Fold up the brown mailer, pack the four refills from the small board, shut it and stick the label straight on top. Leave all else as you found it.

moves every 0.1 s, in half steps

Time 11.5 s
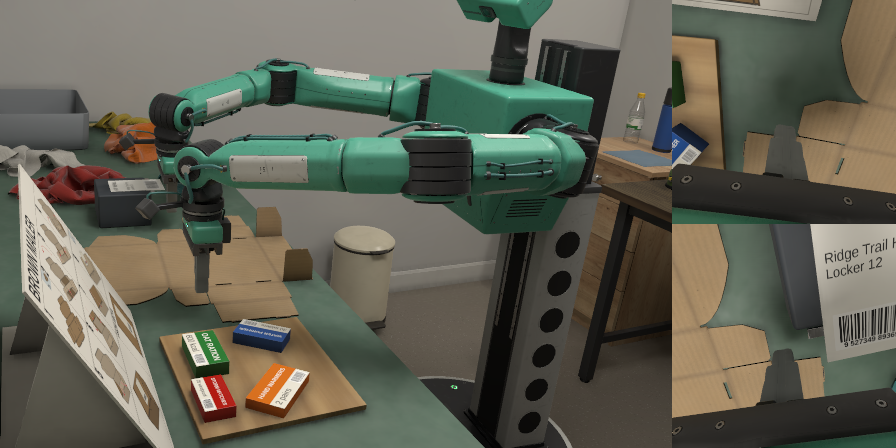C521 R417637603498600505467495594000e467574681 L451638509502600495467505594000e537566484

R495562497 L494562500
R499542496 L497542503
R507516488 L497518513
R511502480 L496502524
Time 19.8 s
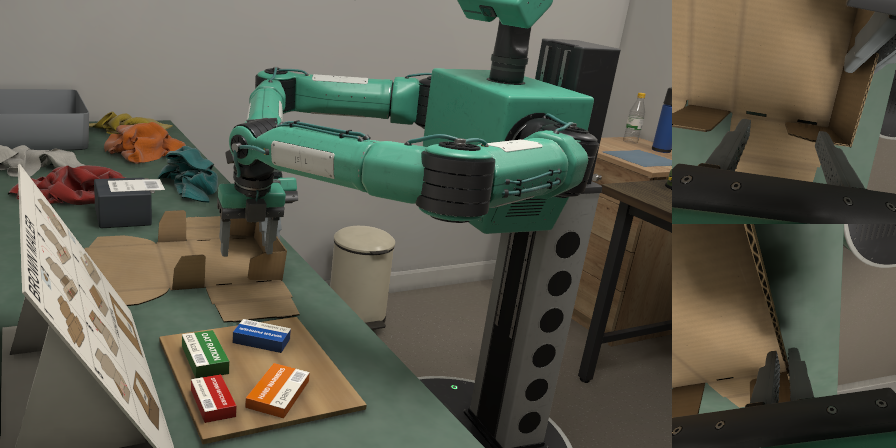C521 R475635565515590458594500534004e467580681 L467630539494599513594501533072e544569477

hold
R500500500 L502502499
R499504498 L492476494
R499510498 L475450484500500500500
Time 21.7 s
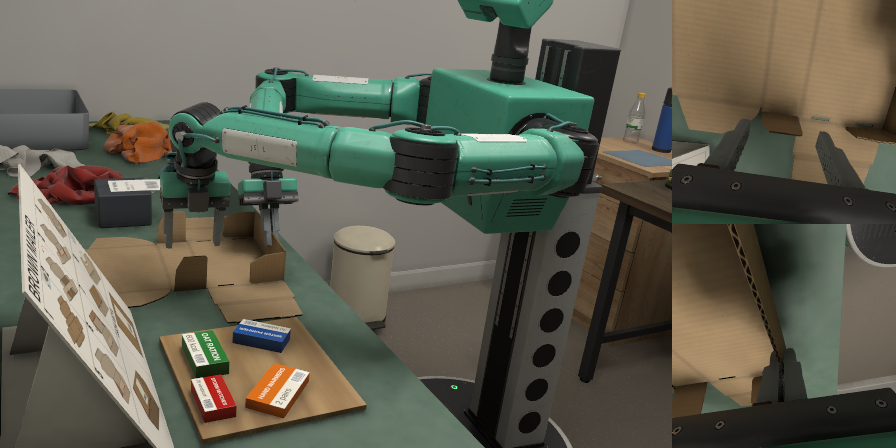C521 R475635565514589458594501534003e467580681 L443623529495599513594501533072e532567488

hold
L503532495502498499500
L506562490502496499500
L510568493
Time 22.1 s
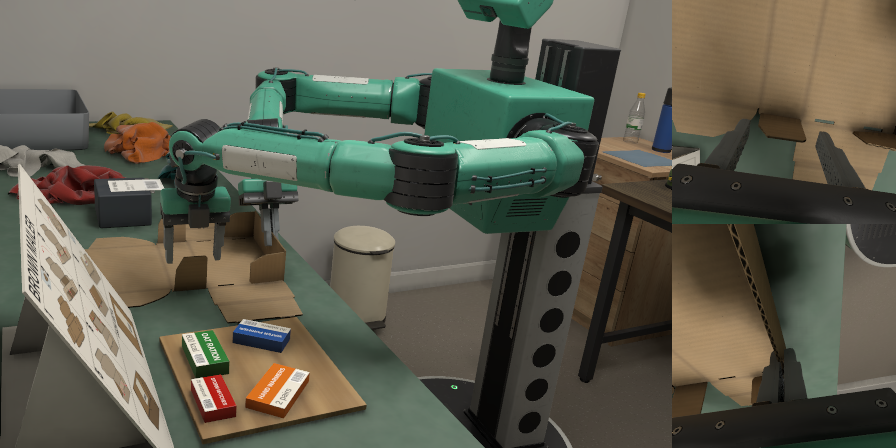C521 R475635565514589458594501534003e467580681 L444632528495599514594500535072e533571487

L515546502
L519516507
L518488505
L524478510e505482495
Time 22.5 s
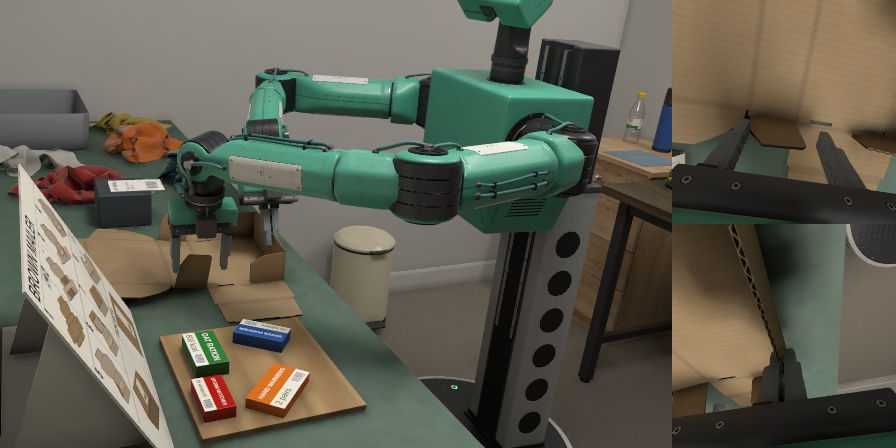C521 R475635565515589458594501534003e467580681 L447634529494599514594501535073e535574485

L529476513499500498500e507478494
L535478515e513488488
L544482517e515494485
L549488519e515496485
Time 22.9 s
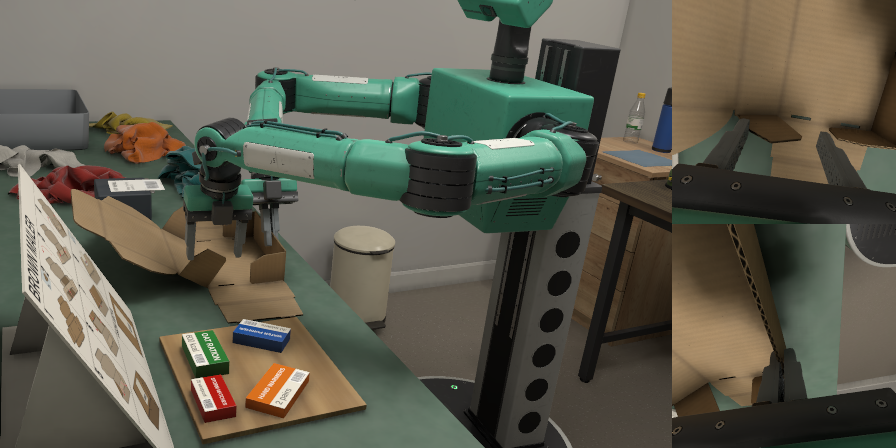C521 R475635565515589458594501534003e467580681 L454629532493599513594502535073e538569482

L550496521e517498485
L549506519e517502485
L547514518e513502488
L542520517e508510492
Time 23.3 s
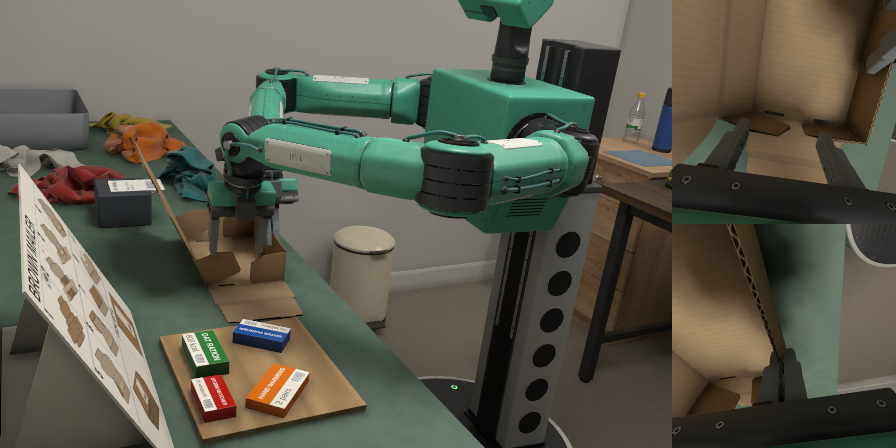C521 R475635565514589458594501534003e467580681 L463628536492599513594503535072e543568478

R502518499 L535524513e505510495
R502510501501500498500 L520526511502500493500
R505502505502498499523 L506526507
R505500505 L501524504
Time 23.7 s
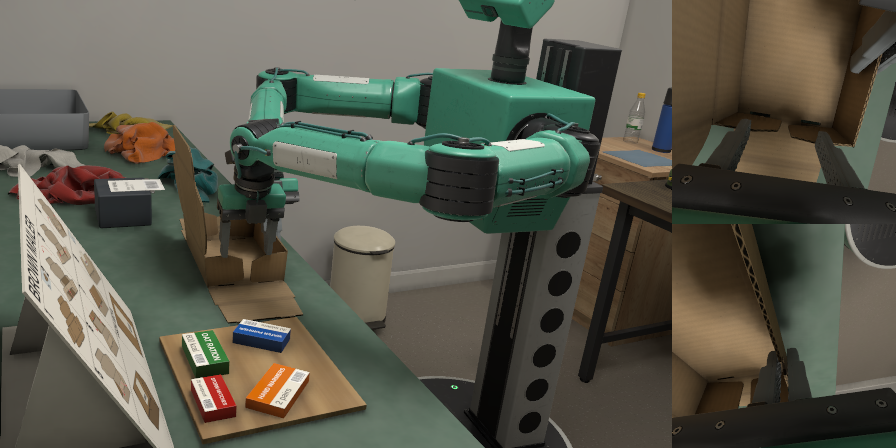C521 R476635565514590458594501535019e467580681 L466630538493599513594502535071e544569477

L501524502500500494500
R500498500501500498500
R497494505
R489470528
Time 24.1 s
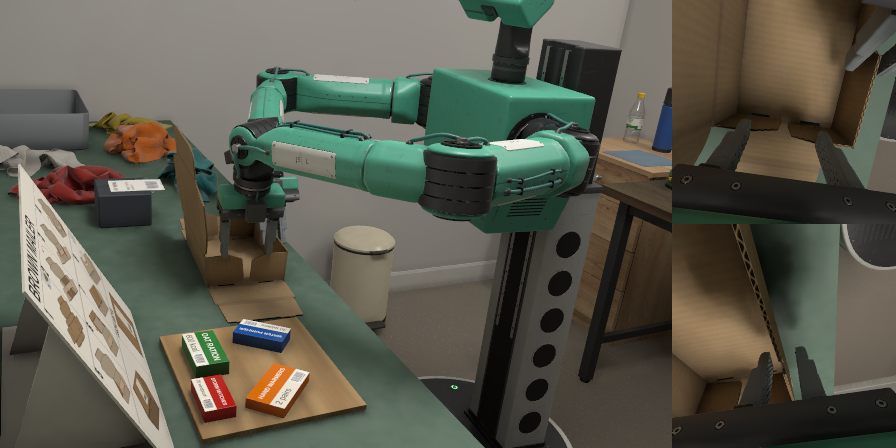C521 R476634567515590459594500535026e467580681 L466630538494599513594501535070e544569477

R481446551501498502500
R475442559502486508503
R473456553508472514505
R468476540514452527500
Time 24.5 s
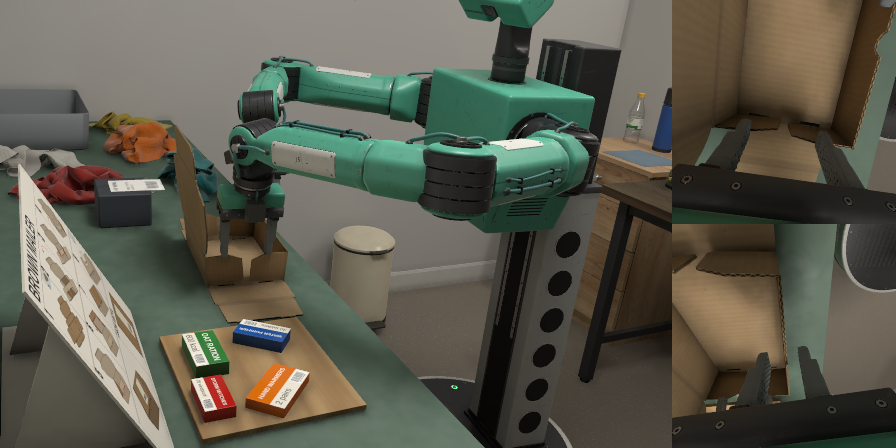C521 R470623578513592464587506548031e468574690 L466630538494599513594501535070e544569477

R467492530517436537503
R468500526520428540500e498468480
R466500526520426542504
R464498527520428542500
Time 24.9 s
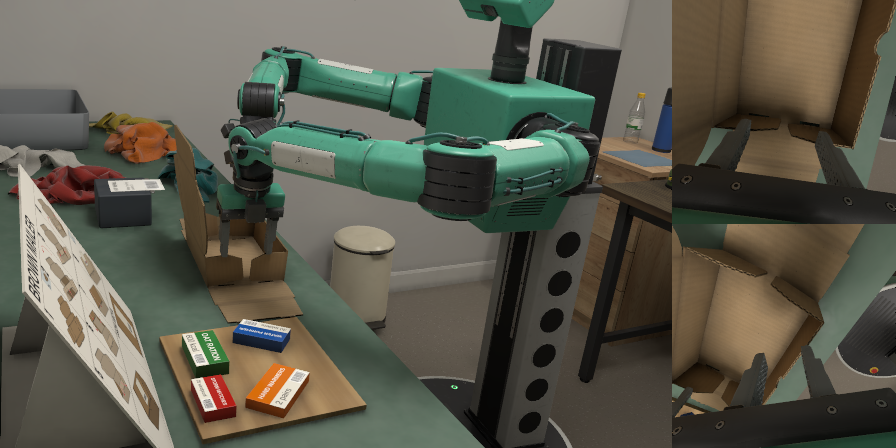C521 R463623584498598480547518587038e468568688 L466630538494599514594501535070e544569477

R466500526520428542503
R466500528520426542500
R466500528520428540503
R464500529520428540500e507478517
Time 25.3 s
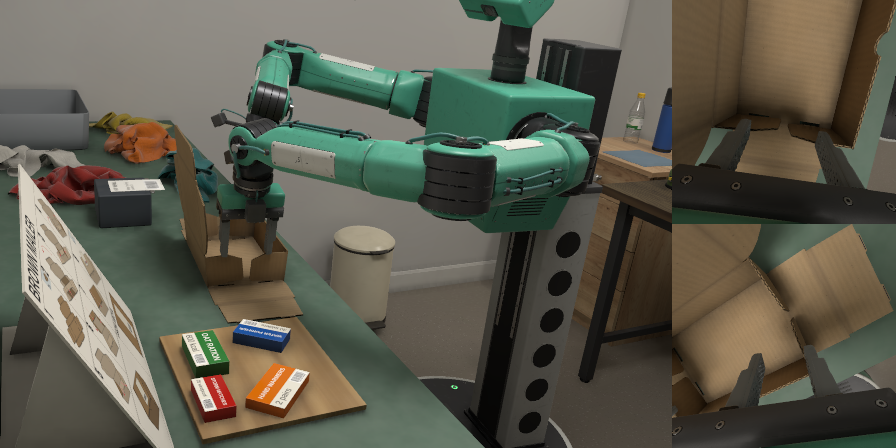C521 R456623590476596488491510599044e469564689 L466630538494599514594501535070e544569477

R468500526517432539500e508480523
R480498516511456526500
hold
hold
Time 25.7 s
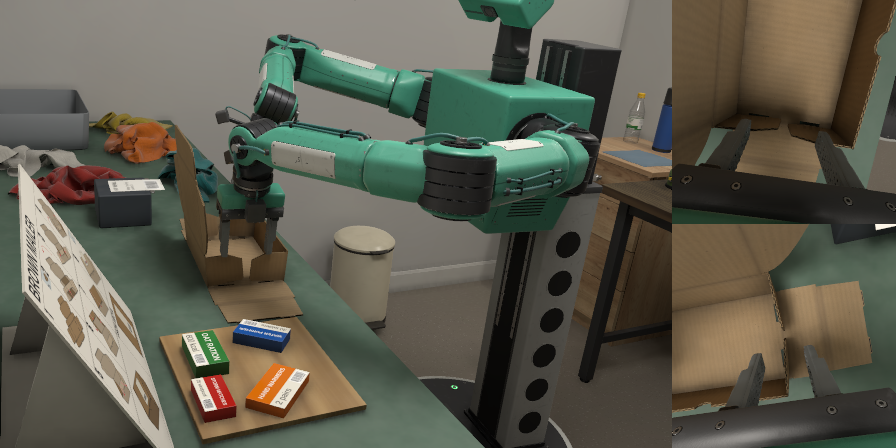C521 R452622593465593486464500593044e470561692 L466630538494599514594501535070e544569477

hold
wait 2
R499502498
hold
R498502499
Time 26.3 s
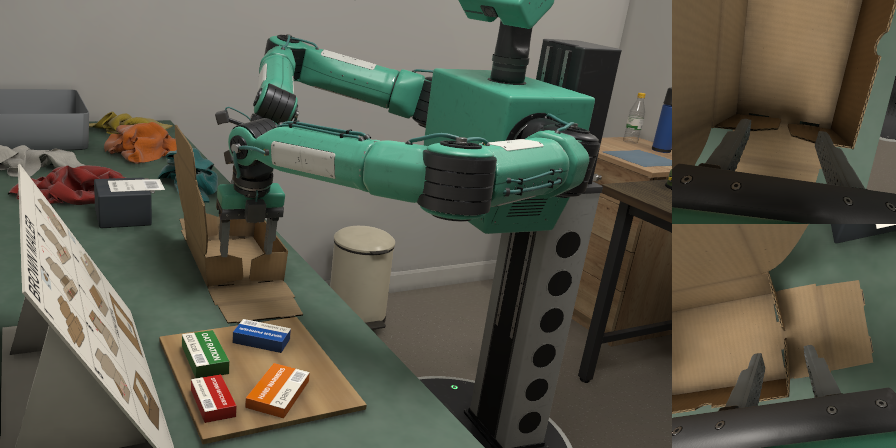C521 R452623593465593487465500594044e470561692 L466630538494599514594501535070e544569477

hold
hold
R487528489
R472556483
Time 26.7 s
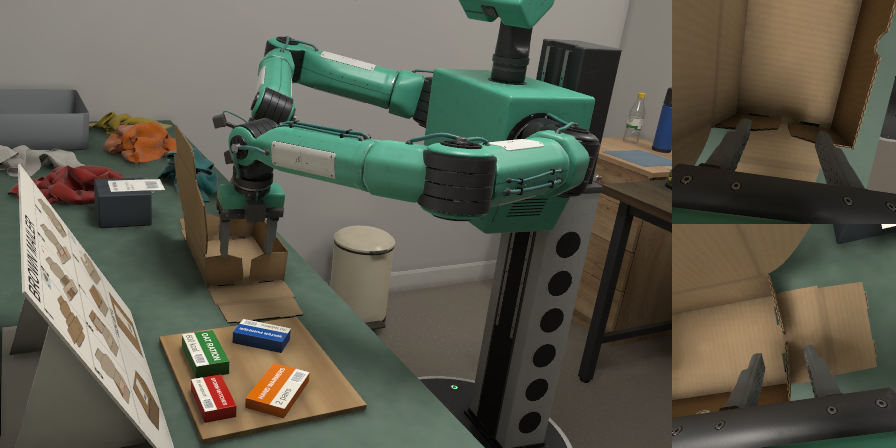C521 R450627592465593487465500594044e469562691 L466630538494599514594501535070e544569477

R470564483
R476552490
R481550493
R483546492500500500460
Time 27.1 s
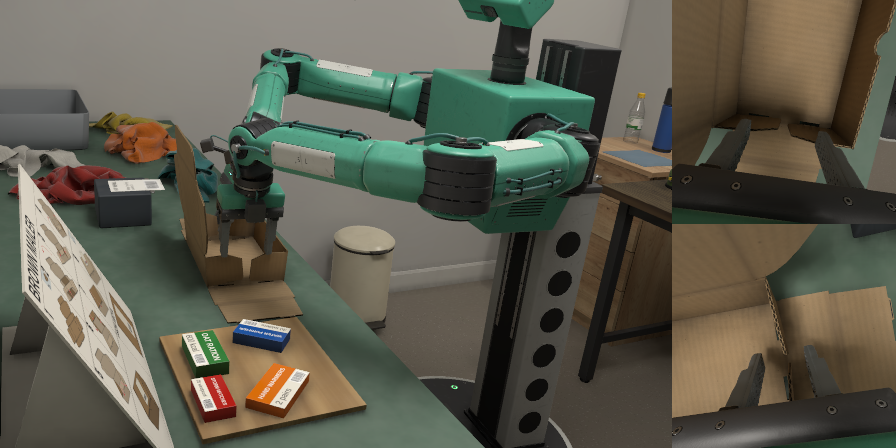C521 R445638589465593487465500594040e468569688 L466630538494599514594501535070e544569477

R490528494500500500460
R497510497500500500471
R500500500
L501520496
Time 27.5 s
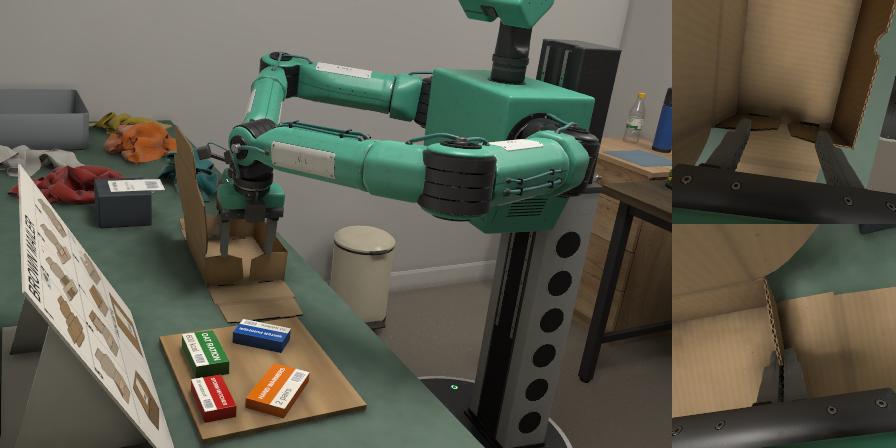C521 R444641589465593487465500594003e468571687 L466630538494599514594501535070e544569477

L500500494
L499478490501498496493
L502460485505492496500
L511454478512480497477
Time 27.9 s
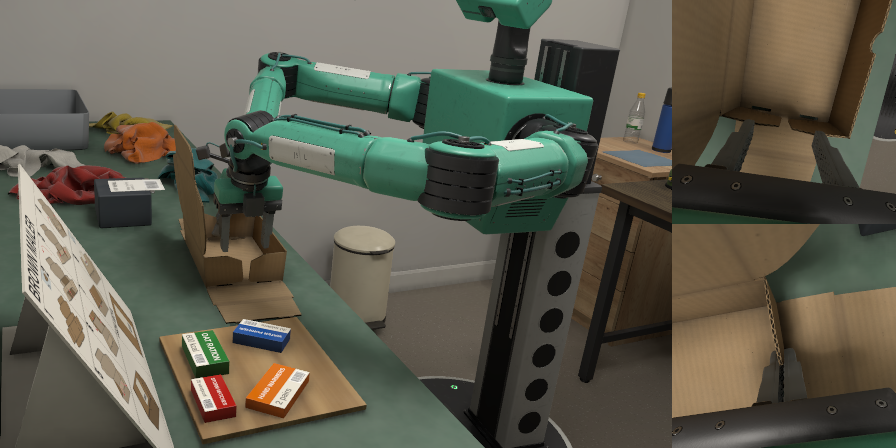C521 R444641589465593487465500594003e468571687 L466625536496599516592498539053e545568477

R502500508 L517470464522460496500
R499500513 L520486453532444495474e564518453
R495500520 L520496453536436496500e568520454
R492500525 L518498460538434495480
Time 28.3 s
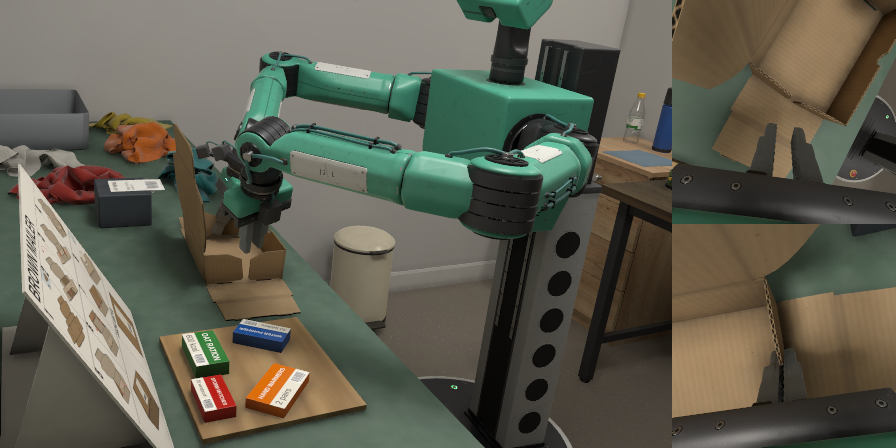C521 R443641591465593487465500594003e468571689 L470622526488593535569483571006e557570468

R490500530 L516502467538434494500
R488500530498500501500 L516506467538434494500
R490494532494500500500 L513512465536436494500e570524470
R490486532489500497500 L515518465536436496500e570520474
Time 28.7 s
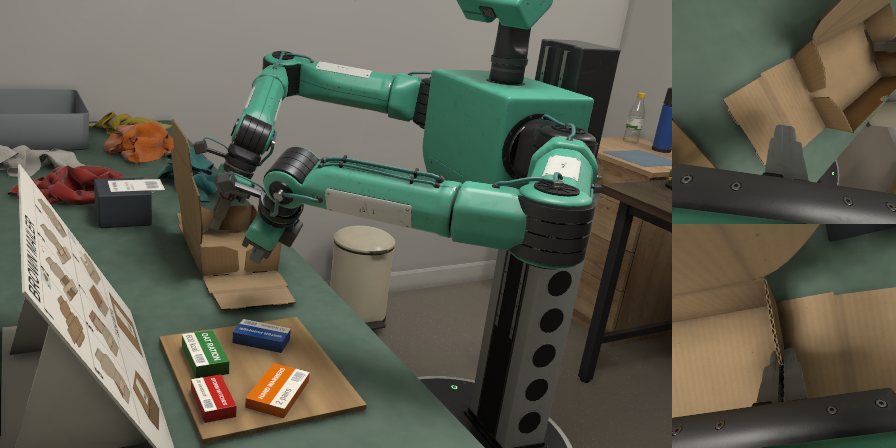C521 R441640598466593484465503594003e470571696 L473624519471582549528458586000e573576460

R490482530486500496500 L514522467536436496500
R491482527486500496500 L512530470534438495500
R497488518 L509554481524458497500
R499496504 L505576495512478499500
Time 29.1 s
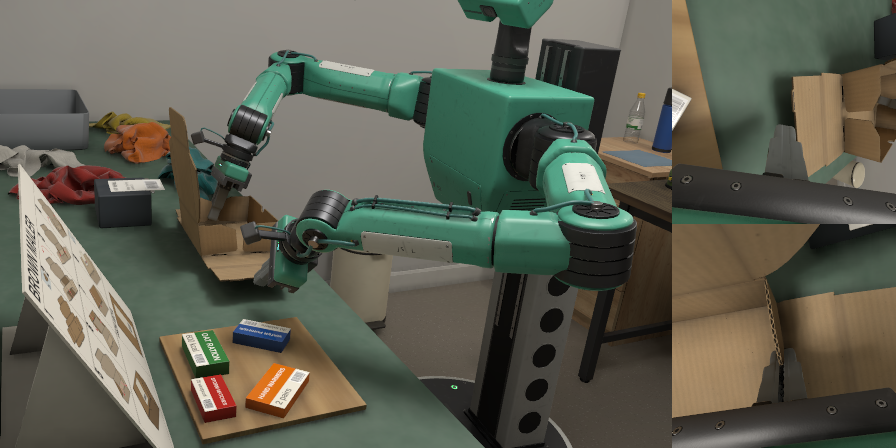C521 R439637602468592478465510593003e472571705 L475633514453572551495440580000e587581456

R505500488 L498572507
R509500474 L494548516
R514504469502500501500 L495522520
R514508467505500503500 L497504519e481500505
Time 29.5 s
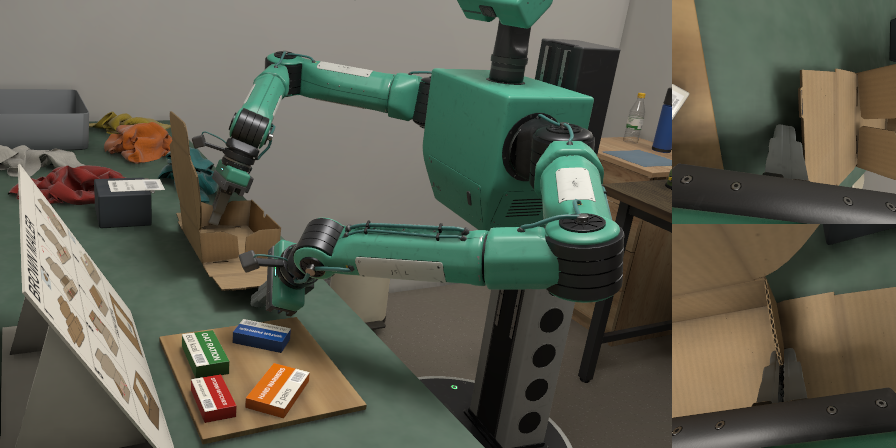C521 R441638597467592480465508593003e471572700 L474642517453572551493439579000e585585457

R514512467507500502500 L497496518e486492502
R515512465507498502500e488498449 L495492520
R517512464505496503500 L493488521e481500505
R516506468505496503500 L494482523e481498505
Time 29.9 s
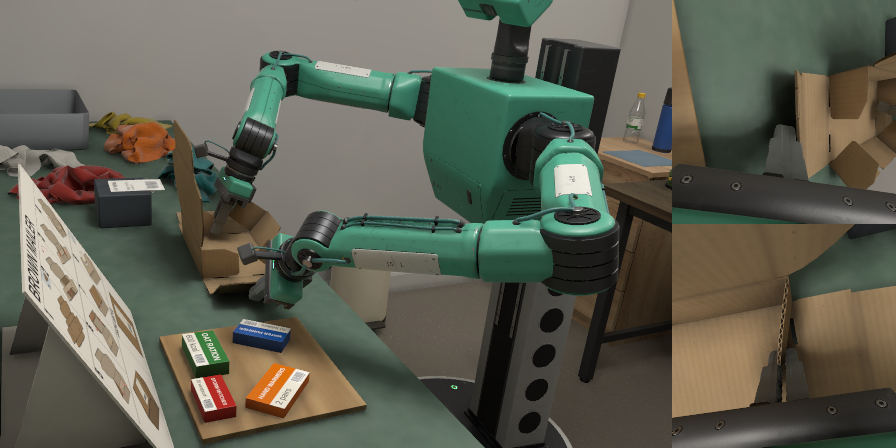C521 R443641591465593487466500594006e468570690 L473640519453572551493439579000e583583457

R515508479 L492482525495498497500
L485468529487496497500
L481458535476492494500
L479450537463488494500
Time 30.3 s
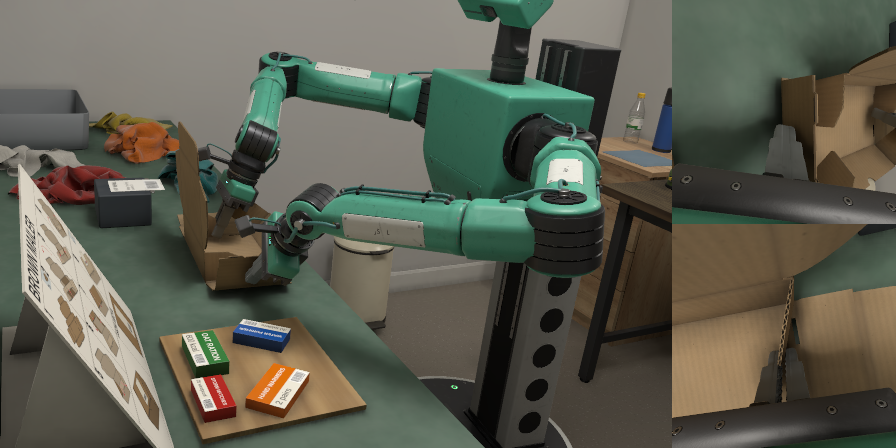C521 R443641589464593488466499594006e468571687 L470634524453579540488450586000e577578459

L476442532453482497500
L474436526447478503530
L483440513442474514500
L495446505442472525540
